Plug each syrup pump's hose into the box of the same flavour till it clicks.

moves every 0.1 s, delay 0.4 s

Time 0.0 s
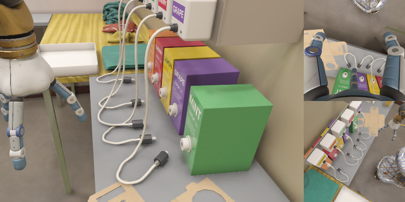C531 R451569340500600500496500600142t500418647i571541647m429541647e381465334

hold
R501500500500501499500t500506500i495497500m505497500
R502501500499503497500t500512500i490494500m510494500
R503503500497506494500i490494500m510494500
R505505501495509490500t500509499i491495499m509495499
R507506501495512487500t500506500i491495500m509495500
R509507501497514485500t500506500i490495500m510495500
R510507501500515484500t500506500i490494500m510494500
R510507500503515484500t500507500i490494500m510494500
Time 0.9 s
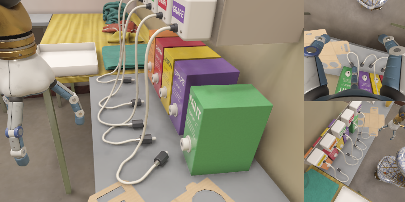C531 R453570340507600497503503600124t500429647i561535647m439535647e380464334

R509507500506515485500t500507500i490494500m510494500
R509508500508515486500t500508500i490494500m510494500
R509508500510515488500t500508500i490494500m510494500
R509507500512515489500t500509500i490494500m510494500
R509507500514515490500t500509500i489494500m511494500
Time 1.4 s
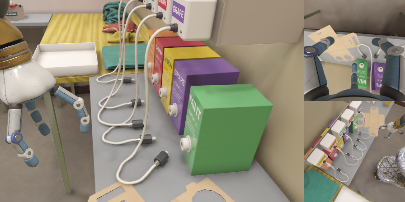C531 R459574340532594490530499595097t500439647i547527647m453527647e376464335

R509507500515514492500t500509500i489494500m511494500
R509506499516513494500t500512500i489494500m511494500
R508506499516512496500t500512500i489494500m511494500
R507506499515511497500t500512500i490494500m510494500
R508506499516511498500t500512500i495497500m505497500
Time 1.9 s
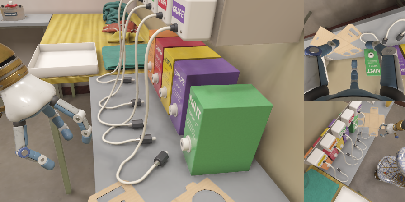C531 R464578341550587498553471580066t500452647i532519647m468519647e377464335

R508506500518511499500t500512500i496497500m504497500
R508506500519511499500t500512500
R508506500519511500500t500502499i494496498m506496498
R508506500520510502500t500500499i499499500m501499500
R508506499520509503500t500502500
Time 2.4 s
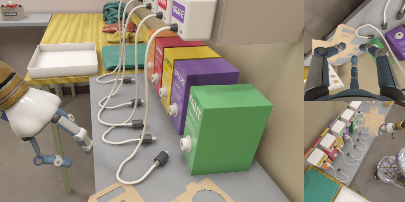C531 R469581340557582511566447553034t500470647i519511647m481511647e383465328

R508506498520509504500
R508506499520509505500i501501500m499501500
R508506499520508506500t500502500
R508506499519508506500
R508506499519507507500
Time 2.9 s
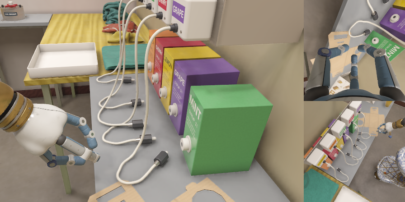C531 R473584341558576529575436517025t500477646i517509647m483509647e390471308

R509506500519506508500
R513509501518506507500
R518515504517506506500
R527522509514506504500
R533526513510504502500
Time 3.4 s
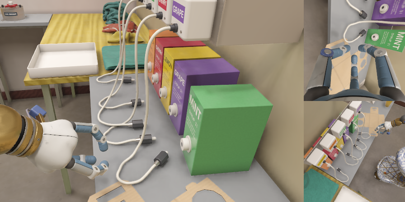C531 R478587341556569547582446482024t500480647i517510647m483510647e392487280

R532523519505500500500
R528518522501496499500
R526515524499495499500
R524513523499495500500
R517509518499496500500
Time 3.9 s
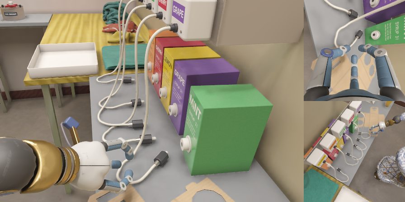C531 R492597345555559559584460462024t500480647i517510647m483510647e402513266

R510505511
hold
R501500501
hold
hold
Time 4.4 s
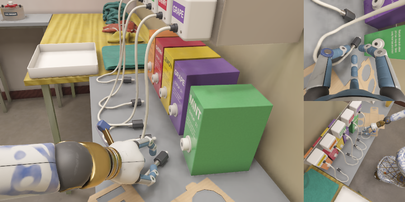C531 R504604356550559563586460469024t500480647i517510647m483510647e417526272

R502503501500499500500
R504507501
R505510502
R505511503500499500500
R505510503
R504508502t500503500i497499500m503499500
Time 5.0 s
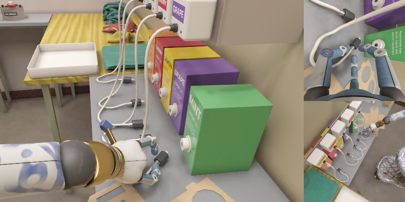C531 R505605357550559563586460470024t500480647i517510647m483510647e419527273

R502505501t500505500i496498500m504498500
R501503500i499499500m504497500
Rt500505500i499499499m504497500
R500503501t500505500m505497500
Rt500505500m505498500
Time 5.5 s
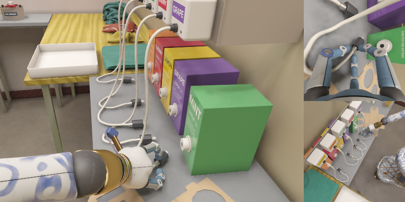C531 R508611358549559564587460471024t500481646i518510647m483510647e421533274

Rt500505500i498498499m505497500
Rt500505500i498498499m505497500
Rt500506499m505497499
Rt500507499i498498499m502499499
R500500500t500504498i497497499m504497498
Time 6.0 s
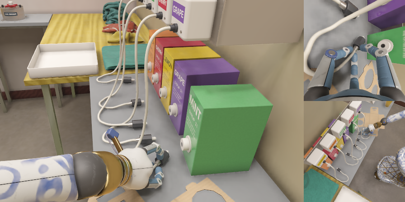C531 R508611358549559564587459471016t500488647i520513647m489506647e422534274

R499497499t500509496i491493496m511493494
R498494497i490493496
R497488495
R495483493t500508496
R496486494t500509496m512492494
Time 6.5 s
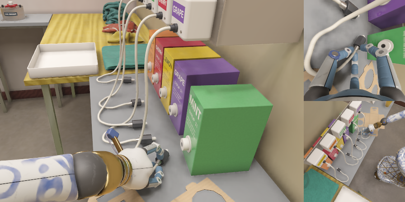C531 R508611359549559564587460471014t500491648i520513647m490507648e422534274

R497490496
hold
hold
Rt500509495
hold
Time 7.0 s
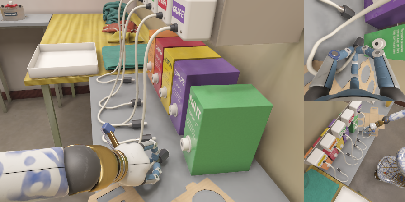C531 R506605356549559564587460471006t500491648i511506644m490507648e418529272

R500499500
R499498501501501500500m512491494
R498497502502503500500
R497493504503506501500
R495489508505509502500
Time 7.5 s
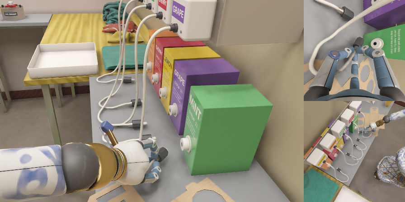C531 R506604356549559564587460471006t500491648i510506644m490507648e418528272

R493486511507512503500
R492485512508514503500
R493486513508514503500t500511495i498499499m513491493
R494487515508515502500
R495490517508515502500t500512494i497498499m515490492
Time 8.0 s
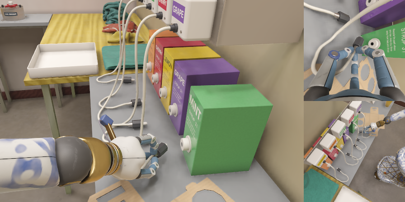C531 R504601358554557562584463461006t500490648i510506644m491506648e418523273

R497493519509515503500t500511495i499499500m513491493
R499496520509515503500t500510495i501500500m512492493
R499498521508515503500i501501501m512492494
R500500522508515503500e515501524
R500500522508515503500m513491493
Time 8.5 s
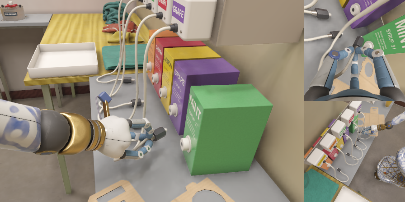C531 R501594365567550554571475435005t500491648i509505643m491507648e420509284

R500501522507513502500
R499502523506511502500
R498504524504508501500m512492494
R496506527i499499499m512491493
R496508529500501500500
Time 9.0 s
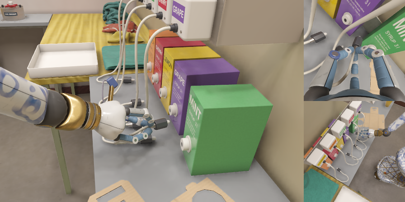C531 R502593377578547541550491414005t500491648i510506644m491507648e427507297

R496508529
R496507525
R496505518
R497503510
hold
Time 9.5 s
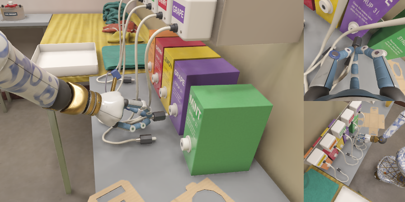C531 R501596391582546535540498408005t500491648i509505643m491507648e435512310

R500500501
hold
R500499500
hold
R501499499
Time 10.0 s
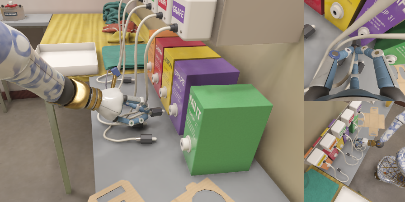C531 R499598399582546534540497408005t500491648i509505643m491507648e438515317

R504497498
R506496497
R507495496
R508496497
R508498499
R507500502
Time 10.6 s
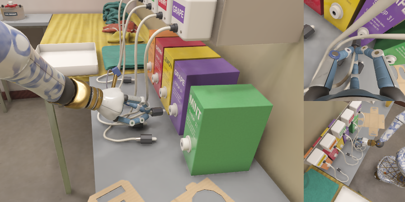C531 R500598399582546534540497408005t500491648i509505643m491507648e438515317

R504501504
R502503506i501500501m512491494
R502504507
R503504506
R505503504
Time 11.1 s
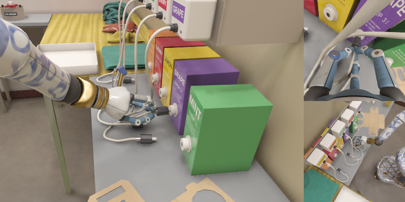C531 R504596398582546535540498408005t500491648i509505643m491507648e438514317

R506501503t500510495i499500499m513491493
R508500503m512491494
R510500503
R510500502
R509500502e502505499
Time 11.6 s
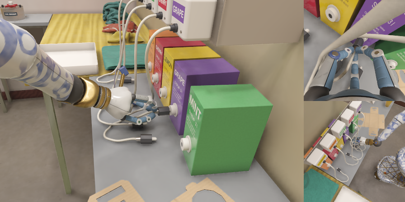C531 R505598401582546535540498408005t500491648i510505644m491507648e439516319

hold
hold
hold
hold
R504500501
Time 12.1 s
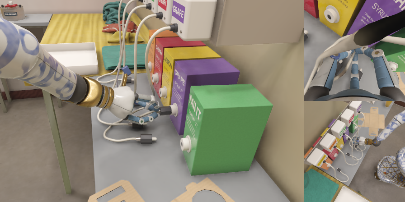C531 R507598401582546535540498408005t500491648i509505643m491507648e439517320

R502500500
R500499500
R498499500
Rm512491493
Rt500511494i499499499m514490492
Rt500512494i497498499m515490492
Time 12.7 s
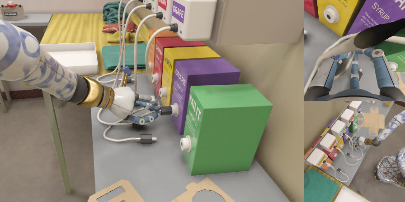C531 R507598401582546535540498408005t500491648i509505643m491507648e439517319

Rt500513494m516489491
Rt500513493i497498498
R500500500t500507495i499500500m510492493
R501500500t500497497i505503502m500498496
Rt500490498i508505503m493502498
Rt500489499i509505504m491503499
Ri506503502m491503499
R500499500m495502500
R500494500498500500500t500499500m499501500
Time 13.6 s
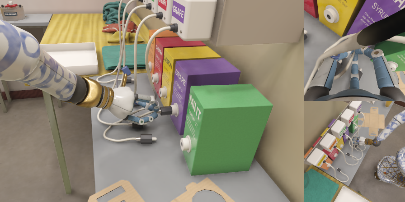C531 R507598401582546534540498408005t500490647i509505643m491507648e439517319

R498488498497500500500
R497481492495500501500
R495477486493501501500
R489478480491501501500
R481482478490501501500
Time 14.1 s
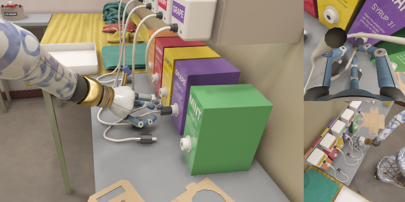C531 R507597401582546534540497408025t500479646i517510646m482510646e439516320

R469488481489501501500
R458496488488501501500
R454506496487501501500e489484518
R456513501487501501500
R463520506488501501500
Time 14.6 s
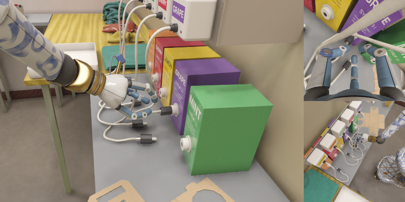C531 R501587393581551527539485409024t500479646i517510646m483510646e430499320

R471523510490501501500
R480519509493500501500
R488512506496500500500
R494505503498501500500
hold
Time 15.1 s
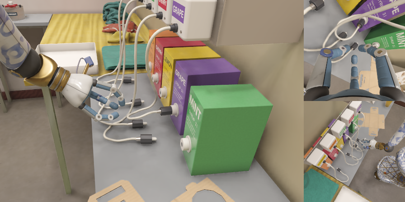C531 R478591391581557514539465415024t500479646i517510646m483510646e426492331

hold
hold
R503504502500499500500
R507508506500498500500
R511514511500496500500
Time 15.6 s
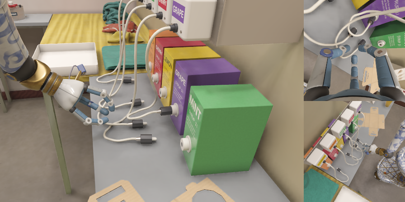C531 R472597394581559509539459417024t500479646i517510646m483510646e428496338

R514519513500495500500
R514521511500496500500
R511518507e512519500
R507514503e509516499
R505511501e506510500
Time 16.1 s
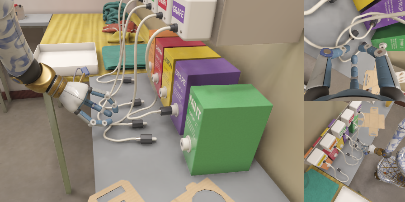C531 R475600397580559511541459418024t500479646i517510646m483510646e431500339

R503506500500499500500
hold
hold
hold
R505501501
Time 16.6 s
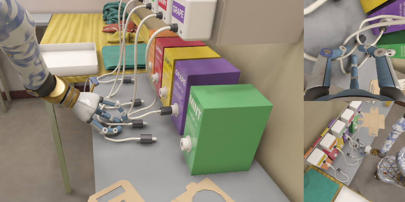C531 R481610400580559514544459420024t500479646i517510646m483510646e436509341

R511502501t500500501
R513502501t500500501
R513502501t500501501i499500501m501499501
R509503500t500504500i497500501m503498500
R505503500500501500500i498500501m504498500
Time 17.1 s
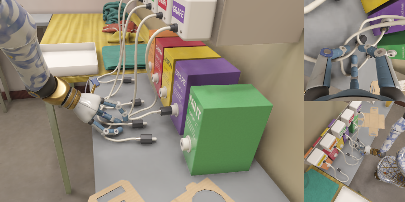C531 R482610400580559514545459420024t500480646i517510646m483510646e437510341

R502503499t500503501i498500501m505497500
Rt500503501i497500501
Rt500503501i496500501m504498500
Rt500504500i496499500m505497500
Rt500505500i500501500
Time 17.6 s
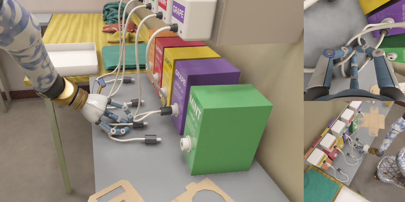C531 R486611401579559515545460420015t500485646i513506646m485509646e437511340

Rt500505500m505497500
Rt500506499m506497499
Rt500507499m502499499
R496499499t500505497i496500498m505496497
R490497497t500510495i490496496m511493494
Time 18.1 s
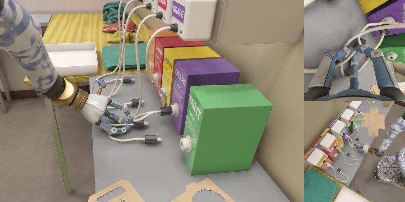C531 R486611401580559514544459420009t500489647i513506647m489506647e437511341

R483495496t500510495i490496496m513491493
R478493496t500509496i494497498m511492495
R480494496
R486496497i496498498m511492494
R493498499
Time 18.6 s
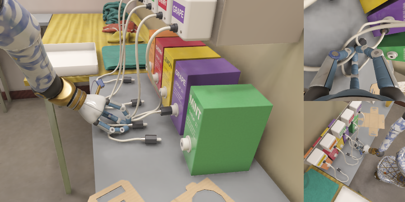C531 R484611400580559514544459420006t500491648i511505645m490507648e437510341

R498499500i496498498
Rt500510495m512492494
hold
R500499499
R499498494500500499500
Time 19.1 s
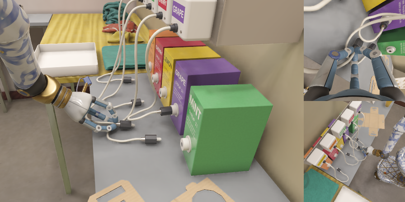C531 R475608399580559514544460420004t500491648i508504645m490507648e435507341

R498496487501500498500
R499492475501501497500i496498498e498494482
R502487465501501495500e496490475
R509480460501502494500e491484472
R515477460501502493500
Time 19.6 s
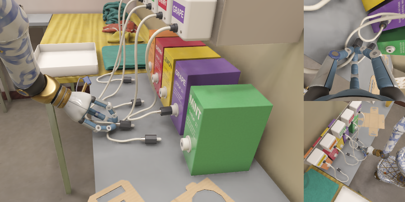C531 R475608398580558514544459420004t500491648i508504645m490507648e435506340

R521480459501502493500
R526486460501502493500t500511494i494497496m513491492
R531495467501502493500t500513493i492496495m515490491
R534503475501501494500t500514493i491495495m517489490
R534506486t500515492i490495494m518488489
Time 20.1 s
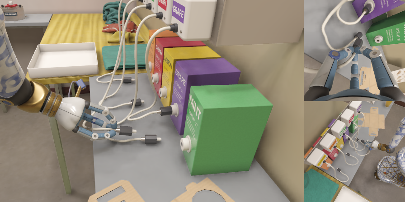C531 R479599379585550513538457418004t500491648i508504645m490507648e431499327

R531505496t500516491i489494493m520487487
R523504501t500517490i488494492
R516503502t500516491i490495493m519488488
R508501501t500511494i495498497m514491492
Rt500510495i496498498m513491493
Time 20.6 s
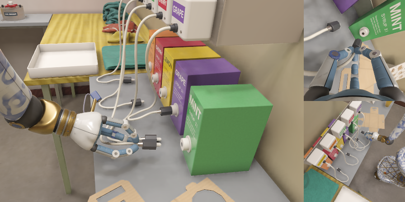C531 R495597363590541512532455417003t500491648i507503644m490507648e430500316

Ri497499499m512492494
Rt500510495
hold
hold
hold
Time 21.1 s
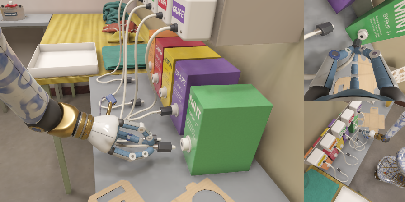C531 R503598364590541512532455417003t500491648i507503644m490507648e432503317

hold
hold
hold
R503498501
R506496502
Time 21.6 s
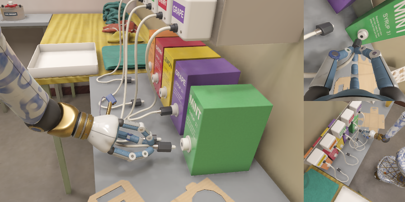C531 R503598364590541512532455417003t500491648i507503644m490507648e432503317

R507496502
R508496502
R508498502e501502499
R508500502e502504498
R506502501
R505504500t500509495m511492494
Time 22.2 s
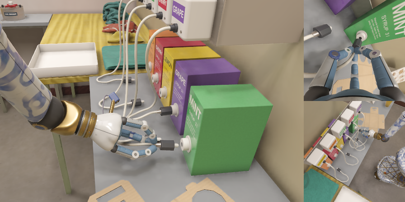C531 R505597364590541512532455417003t500491648i507503644m490507648e431502317

R507504500
R508502501
R507500502
R509500501
R510500501
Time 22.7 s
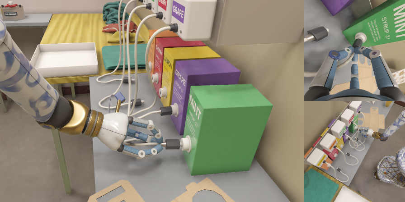C531 R509598365590541512532455417003t500491648i507503644m490507648e432504317

R510500501
hold
Ri497500499
hold
hold
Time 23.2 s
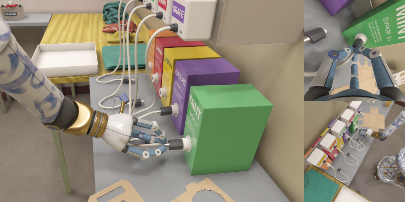C531 R511598365590541512532455417003t500490648i507503644m490507648e433505317

hold
R504500500
hold
hold
hold
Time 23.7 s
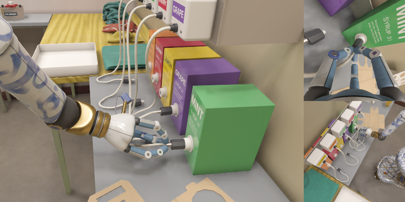C531 R512598365590541512532455417004t500490648i507503644m490507648e433505317

hold
hold
hold
hold
R500500500
R499500500
